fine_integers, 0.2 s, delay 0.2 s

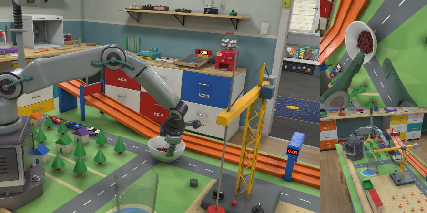R 537 21 109, 9 57 -82, -15 -80 -58, 46. Camera 230 -928 578, 25 92 -31, 97 -25 5
53655,2060,10945,-25187,2285,-536,4585

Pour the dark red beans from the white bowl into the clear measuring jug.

53898,2638,9612,-25194,2282,-570,4585
